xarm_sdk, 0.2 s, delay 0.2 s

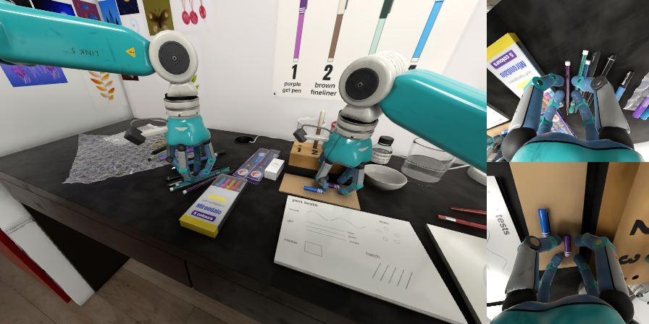R 504 -148 19, 15 -3 -99, 50 -86 10, 31, tips 0 -22 123, 22 0 123, 0 22 123, -22 0 123. L 469 158 43, -1 0 -100, -6 100 0, 20, tips 0 17 123, 17 0 123, 0 -17 123, -17 0 123. Camera 167 11 253, 86 11 -50, 12 -99 0
right.set_servo_cartesian([503.8, -148.4, 18.8, 174.1, -6.2, 30.6])
right.set_gripper_position(209)
right.move_thumb(0.0, -22.3, 123.3)
right.move_index(21.8, 0.0, 123.3)
right.move_middle(0.0, 22.1, 122.9)
right.move_ring(-21.9, 0.0, 123.2)
left.set_servo_cartesian([469.5, 158.1, 43.0, 179.9, -0.5, -176.4])
left.set_gripper_position(137)
left.move_thumb(0.0, 17.0, 123.1)
left.move_index(16.9, 0.0, 123.1)
left.move_middle(0.0, -16.8, 122.9)
left.move_ring(-16.8, 0.0, 123.0)

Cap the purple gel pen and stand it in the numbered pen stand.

right.set_servo_cartesian([503.4, -149.1, 13.8, 174.0, -6.1, 30.5])
right.set_gripper_position(244)
right.move_thumb(0.0, -27.5, 125.9)
right.move_index(21.7, 0.0, 122.9)
right.move_middle(0.0, 22.0, 122.8)
right.move_ring(-25.9, 0.0, 124.8)
left.set_servo_cartesian([470.4, 156.8, 27.3, 179.9, -0.5, -176.4])
left.set_gripper_position(140)
left.move_index(16.5, 0.0, 123.3)
left.move_middle(0.0, -17.2, 123.0)
left.move_ring(-17.1, 0.0, 123.2)
